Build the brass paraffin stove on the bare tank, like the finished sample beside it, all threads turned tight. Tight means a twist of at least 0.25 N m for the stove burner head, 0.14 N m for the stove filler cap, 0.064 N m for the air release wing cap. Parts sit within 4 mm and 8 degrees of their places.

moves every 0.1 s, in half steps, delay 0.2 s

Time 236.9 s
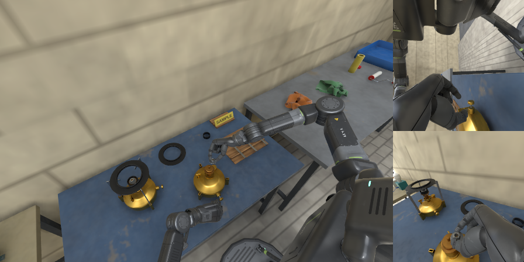C547 R509684370456572446423500563004t514533624i516559626m507545563r490543556l478541551e627630390 L509710326518571569402506519015t515474624i515433625m506457574r490460566l479461560e464677225

hold
hold
R500498500
Rt503509498
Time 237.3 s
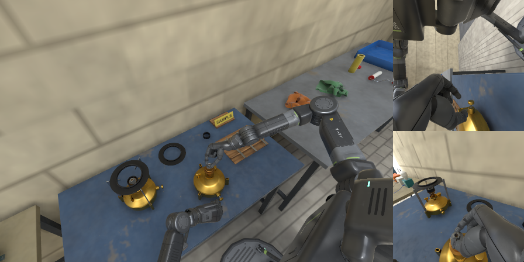C547 R506685366458572445420500560004t514533624i516559626m507545563r490543556l478541551e621630391 L509710326518570569402506519015t515474624i515433625m506457574r490460566l479461560e464678225

hold
hold
R502504499501500502500
R502508499505500503500
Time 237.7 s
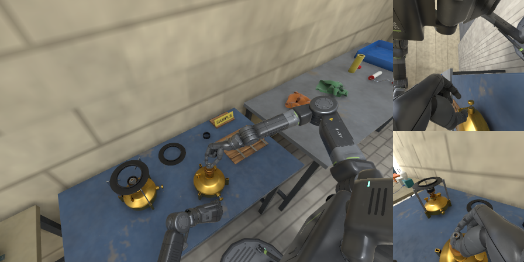C547 R506685366458572445420500560005t516533624i516559626m507545563r490543556l478541551e621630391 L509710326518570569402506519015t515474624i515433625m506457574r490460566l479461560e464678225

R502510499
R500510497503500500500
R500512497
R500516497
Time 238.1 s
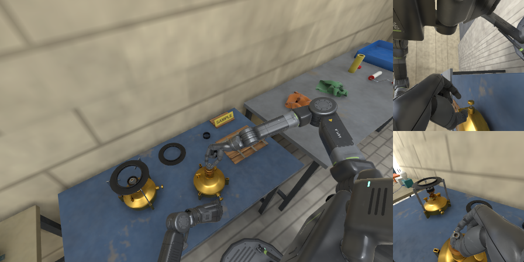C547 R506686366457573446420498560005t516533625i516559626m507545563r490543556l478541551e621632391 L509710326518571569402506519015t515474624i515433625m506457574r490460566l479461560e464678225

R502516499
R502510499
hold
R502502499
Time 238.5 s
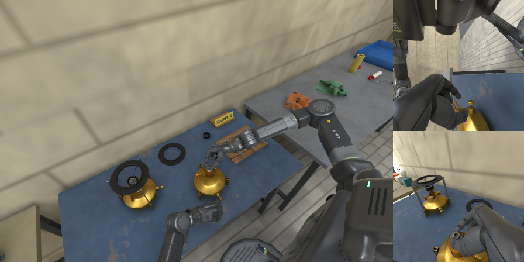C547 R506689366457573447420498560004t516533625i516559626m507545563r490543556l478541551e621634391 L509710326518570569402506519015t515474624i515433625m506457574r490460566l479461560e464678225

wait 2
Rt501505499i501496499
Rt499500500i500499500
Rt500499500i500501500
R500502500t500498500i499502500
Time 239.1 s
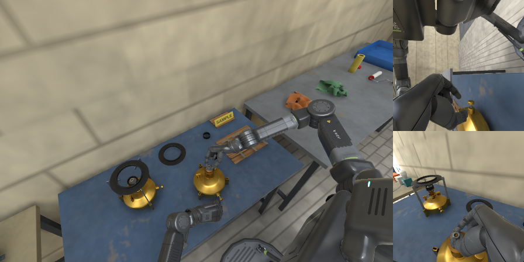C547 R506689366457573447420497560005t515532625i516559626m507545563r490543556l478541551e621635391 L509710326518570569402506519015t515474624i515433625m506457574r490460566l479461560e464678225

Rt500498500i499503500
Rt500497500i499503500
Rt500493500i500507500m500498503r500499502l500499501
Rt500493500m500498505r500498506l500498505
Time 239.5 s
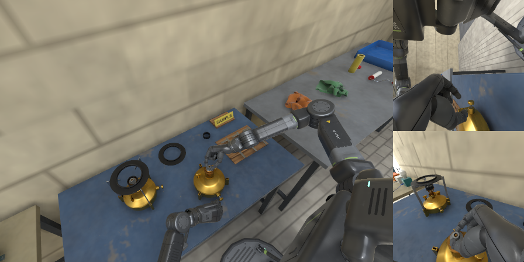C547 R506690366457573446420498560009t516530625i515562626m507545563r490543556l478541551e621635391 L509710326518570569402506519015t515474624i515433625m506457574r490460566l479461560e464678225

Rt499494500m500499507l500499504
Rt499500500r500499503
Rr500500502l501500502
Rm500500502r500500502
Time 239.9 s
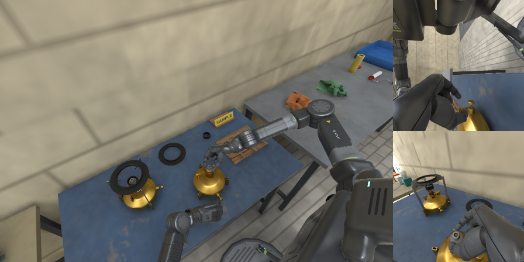C547 R506690366458573447420498560017t515523625i515568626m507543570r490541562l478540555e621635391 L509710326518570569402506519015t515474624i515433625m506457574r490460566l479461560e464678225

Rm500500502
Rt500501500r500500502l500500502
R503496500m499500502r500500502
R504490502m499500502r500500502l500500502
R508478507
R511462514e515462496
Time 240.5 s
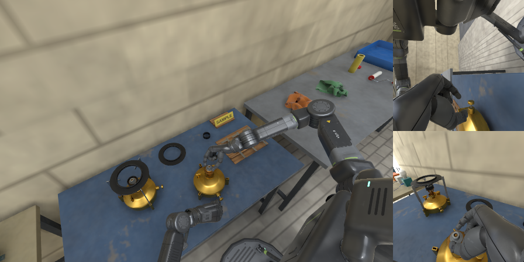C547 R506689367457573447420498560015t515526625i515568626m506543573r490541565l478540559e621634391 L509710326518570569402506519015t515474624i515433625m506457574r490460566l479461560e464678225

R515456529501506502500e522466495
R517468548501514502500l501499500e528484496
R516496569498524501500t500495500i499504500e527510499
R514530588497534502500t500490500i499510500
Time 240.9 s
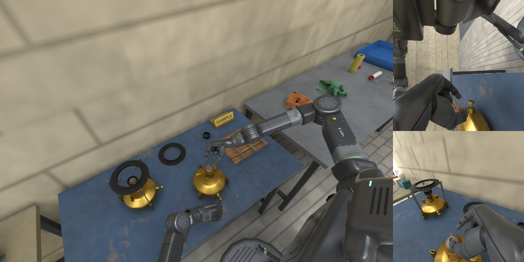C547 R508682371455573448422497562015t515526625i516568626m506543574r490541566l478540559e624629390 L509710326518570569402506519015t515474624i515433625m506457574r490460566l479461560e464677225

R514550601498542504500t500485500i500515500
R513564607498546504500t500486500i500514500
R510562607498548504500
R510562607497548502500
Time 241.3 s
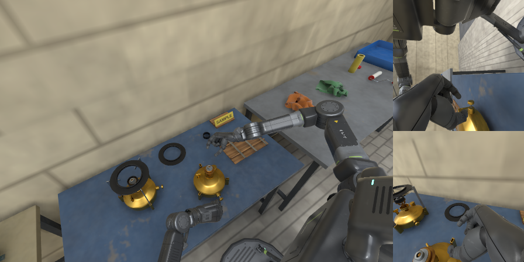C547 R511689390443571460440497580032t515514625i515580626m506543574r490541566l479539559e629636390 L509710326518571569402506519015t515474624i515433625m506457574r490460566l479461560e465676225

R510562607498548504500e488558497
R510564607498548504500
R508564603498548504500
R506560605498548504500
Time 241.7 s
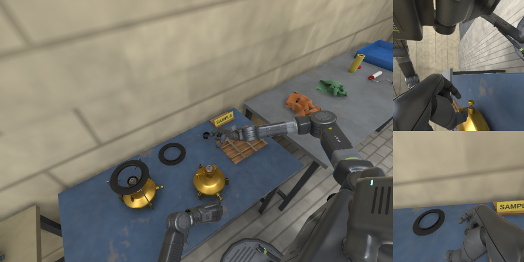C547 R512702414431569480470498595042t515508625i515586626m506543574r490541566l479539559e629649390 L509710326518570569402506519015t515474624i515433625m506457574r490460566l479461560e465677225

R505560600500546503500
R506558597500544503500e444542491
R505548580498538501500
R502534557498528501500
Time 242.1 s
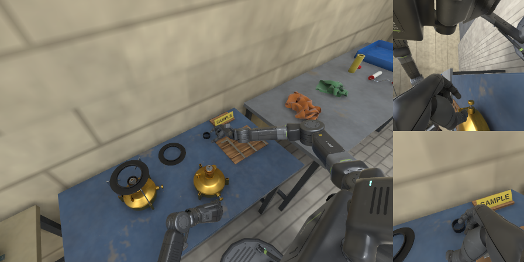C547 R514717439426567505507499600042t515508625i515586626m506543574r490541566l479539559e619663388 L509710326518571569402506519015t515474624i515433625m506457574r490460566l479461560e464677225

R500520533500518500500
hold
hold
hold
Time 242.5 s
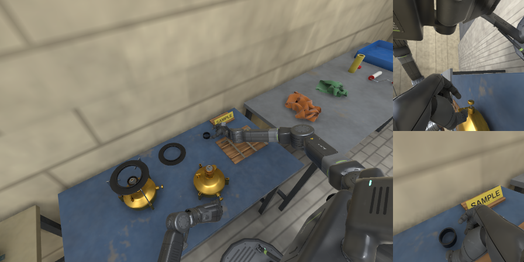C547 R514722448427567515520500598042t515508625i515586626m506543574r490541566l479539559e613666386 L509710326518571569402506519015t515474624i515433625m506457574r490460566l479461560e464677225

hold
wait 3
R492504503
R485510507500500503500
R475520510
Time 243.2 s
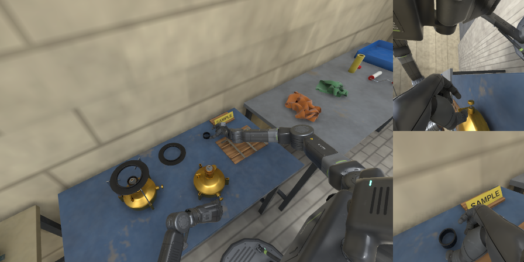C547 R514722448428567515521500598042t515508625i515586626m506543574r490541566l479539559e613666386 L509710326518571569402506519015t515474624i515433625m506457574r490460566l479461560e465677225

R470526511
R471528508
R479526506
R488520504
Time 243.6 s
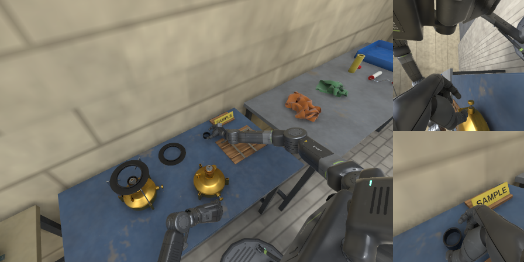C547 R508727450427566515520500598042t515508625i515586626m506543574r490541566l479539559e603670384 L509710326518571569402506519015t515474624i515433625m506457574r490460566l479461560e465677225

R493512501
hold
hold
hold
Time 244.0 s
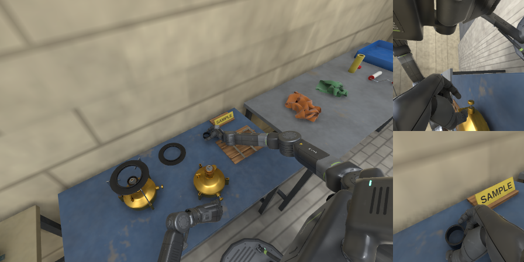C547 R506731451427566515520500598042t515508625i515586626m506543574r490541566l479539559e600672382 L509710326518571569402506519015t515474624i515433625m506457574r490460566l479461560e464677225

R502500499t500502500i500499500
Rt500504500i500497500
hold
Ri500497500
Rt500503500i500497500
Ri500497500
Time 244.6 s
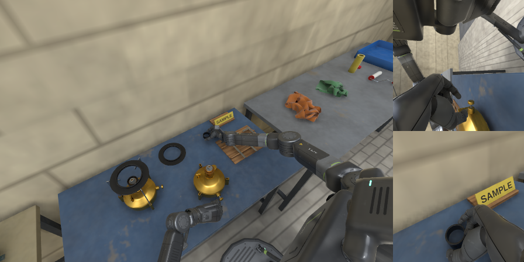C547 R506731451427566515521500598037t515511625i515583626m506543574r490541566l479539559e599672382 L509710326518571569402506519015t515474624i515433625m506457574r490460566l479461560e464677225

Rt500503500i500496500
Rt500503500i500495500
Rt500504500i500495500
Ri500494500
Rt501504500i500498500
Rt501503499i501495499
Rt501508498i501491498m501500498r500500497l500501498
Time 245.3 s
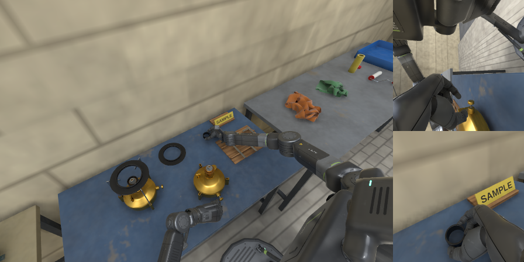C547 R506731451427566515521500598029t514515625i515576626m506543574r490541566l479539559e599672382 L509710326518571569402506519015t515474624i515433625m506457574r490460566l479461560e464677225

Ri501490498m501500497l501500497
Rt500509499m500500497r500500497l501500497
Rm500500497r500500497l501500497
Rm500500497r500500497
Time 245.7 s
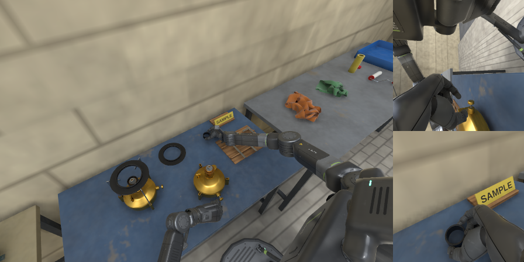C547 R506731451427566515521500598028t515516624i515575625m507543571r490540563l479539557e599672382 L509710326518571569402506519015t515474624i515433625m506457574r490460566l479461560e465677225

Rt501510499m500500497r500500497l500500498
Rm500500497r500500497l500500498
R500496500
R500488500m500500497r500501497l500501498
R502478499
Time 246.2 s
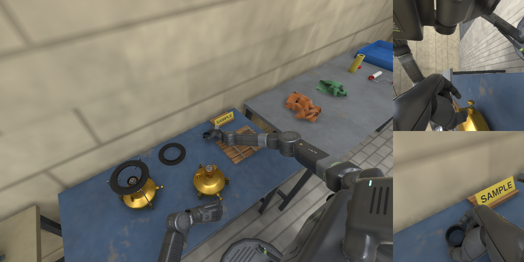C547 R506731451427566515521500598028t514516624i515575625m506543567r490540559l479539554e599672382 L509710326518571569402506519015t515474624i515433625m506457574r490460566l479461560e464677225

R502456493e520472515
R502434486500496500500m500501498r499501499l500501499e529460523
R501412472500490500500e544450527
R502404458500484500500e555446525
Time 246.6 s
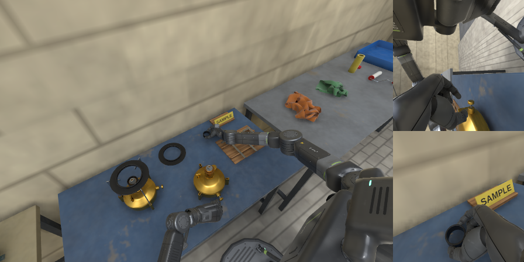C547 R506726450427566515521500598028t514516624i515575625m506543565r490541557l479540552e601669383 L509710326518571569402506519015t515474624i515433625m506457574r490460566l479461560e465677225

R501394443500478500500m500501499r500502499l500501499
R501398433499474498500
R499408422500470500500
R499418412500466500500
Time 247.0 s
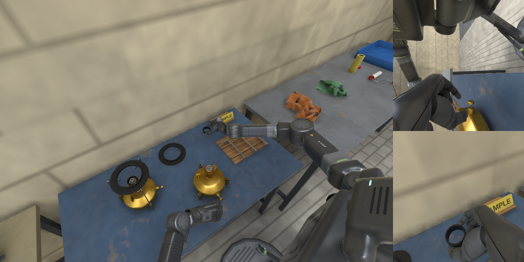C547 R506707442426566508511500599029t514516624i515575625m506544563r490542556l478541551e612659389 L509710326518571569402506519015t515474624i515433625m506457574r490460566l479461560e465677225

R500434400498462501500e545456505
R500442393498460501500
R499448389500458500500
R496450388500458500500
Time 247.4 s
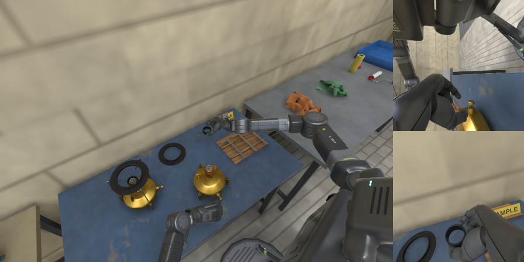C547 R506691424426567491488500599029t514516624i515575625m506545562r490543556l478542550e622649390 L509710326518570569402506519015t515474624i515433625m506457574r490460566l479461560e465677225

R498450387500458500500
R498454387500458500500e513464500
R497470390500458500500e503468500
R496488391500458500500
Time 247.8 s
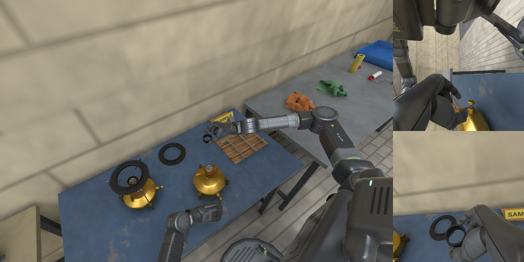C547 R506680400432567470460500592029t514516624i515575625m506545562r490543556l478542550e628643390 L509710326518570569402506519015t515474624i515433625m506457574r490460566l479461560e465677225

R495516397497460500500
R497536406498464501500t502509499i500491499
R500540432500474500500
R500530454500484500500
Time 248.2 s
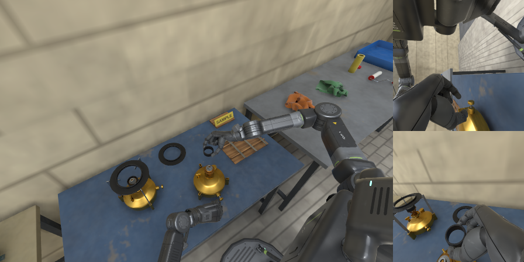C547 R506679375445567450433500574029t514516624i515575625m506545562r490543556l478542550e626640391 L509710326518570569402506519015t515474624i515433625m506457574r490460566l479461560e464677225

R500514477500492500500
hold
hold
hold
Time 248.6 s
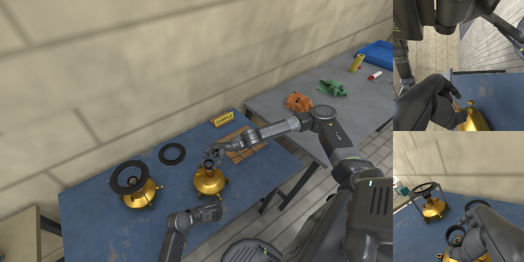C547 R506684367450567445426500567029t515516624i514575625m506545562r490543556l478542550e625642391 L509710326518570569402506519015t515474624i515433625m506457574r490460566l479461560e464677225

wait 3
R500506500
R500514500
R502522499t499509499
R502524499
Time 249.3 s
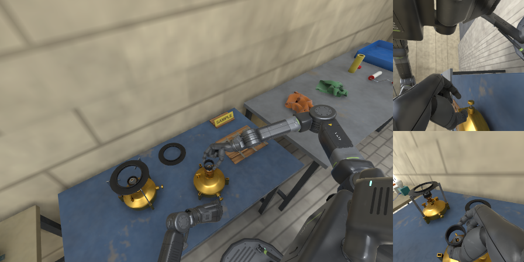C547 R506686366450567445426500567029t515516624i514575625m506545562r490543556l478542550e625643391 L509710326518570569402506519015t515474624i515433625m506457574r490460566l479461560e464677225

R503522500
R500514500
R500512500
R502516499
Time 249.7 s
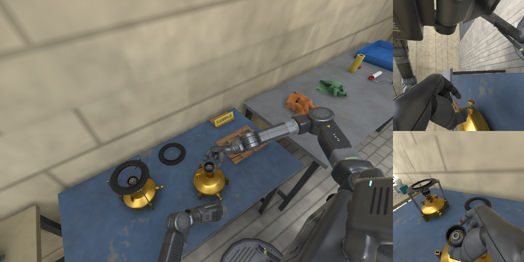C547 R506690367450567444426500567029t514516624i514575625m506545562r490543556l478542550e625645391 L509710326518571569402506519015t515474624i515433625m506457574r490460566l479461560e464677225

R502514499
R500510500
hold
hold
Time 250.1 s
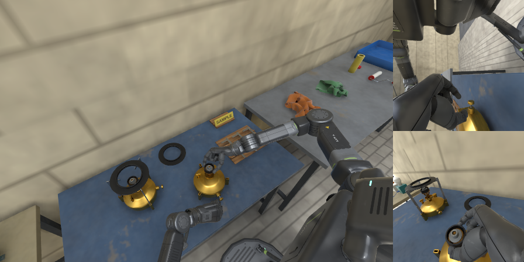C547 R506693367450566444426500567029t514516624i514575625m506545562r490543556l478542550e625647390 L509710326518570569402506519015t515474624i515433625m506457574r490460566l479461560e464677225

hold
Rt501504500i501496500 L491500492
Rt499500500i499500500 L480500480
Rt500499500i500501500 L464500464
Rt500499500i500502500 L452498452
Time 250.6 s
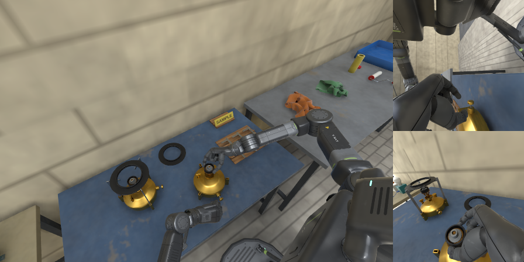C547 R506693367450566444426500567030t515515624i515575626m506545562r490543556l478542550e624647390 L508710325518571569402506519015t515474624i515433625m506457574r490460566l479461560e464677225

R502496499t499498500i500502500 L445498447
R504488502t500497500i500503500e501482502 L446500448
R509474508t500494500i500508500m500499504r500498504l500499503e508474501 L459500461
R515462516500502500500t500496500i500507500m500498507e518466501 L472500474
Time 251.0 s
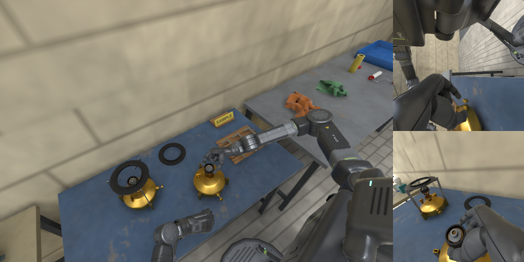C547 R506692367450567445426500567034t514513624i514578626m506545562r490543556l478542550e625646391 L497710314518570569402506519015t515474624i515433625m506457574r490460566l479461560e465673212

R526458530499508498500t501498500m500499508r500498507l501498506e532470498 L486498488
R540466545499518496500t501499500m500500506r500500504l501499503e546480494 L496500495
R555486563501532492500t501496500i501504500m500500505r500500504l501498503
R567512575500546487500r500500502l501499503
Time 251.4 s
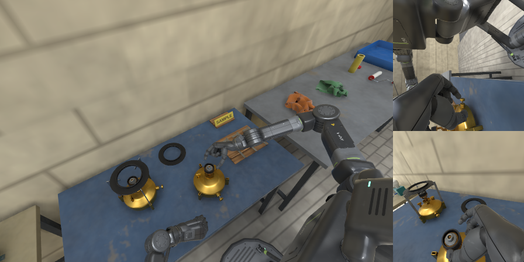C547 R510686372448567446429501570040t515509624i514585626m506543570r490541561l478540555e628642391 L493710310518570569402506519015t515474624i515433625m506457574r490460566l479461560e465671209

R572530581499554486500r500500502
R572534585499558486500i500501500r500500502l500500502
R572538588499560486500e537506489
R572540588498560484500r500499501l500500501
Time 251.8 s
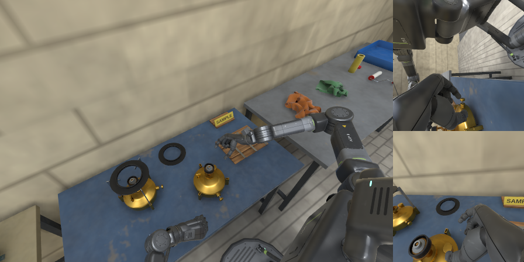C547 R523689388440572465456506589045t515506624i515588626m506543574r490541564l479539558e640643388 L493710310518571569402506519015t515474624i515433625m506457574r490460566l479461560e465671209

R569538588500558484500
R569540588500558484500
R569538588499560483500
R568538586499560483500e487502506
